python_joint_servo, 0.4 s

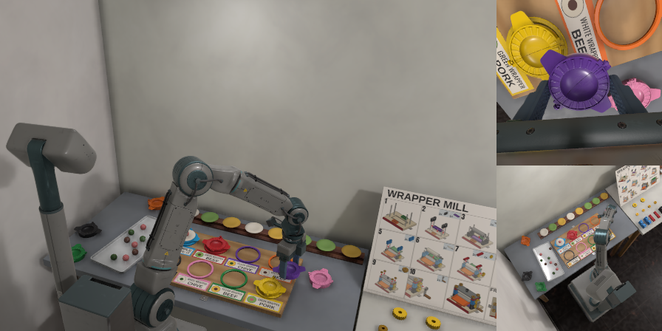R joints 13 23 -37 105 16 57 48, 404 -321 87, 0 0 -100, 97 -25 0, 75. Torso joints 481. Base. Camera -743 -559 1071, 84 29 -46, 34 -94 3
arm.servo_j([0.231, 0.397, -0.650, 1.841, 0.281, 0.993, 0.831])
arm.gripper.move(0.075)
torso.move(0.481)
base.move(0.000, 0.000, 0.000)

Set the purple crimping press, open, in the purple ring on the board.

arm.servo_j([-0.033, 0.363, -0.694, 1.900, 0.272, 0.973, 1.294])
arm.gripper.move(0.070)
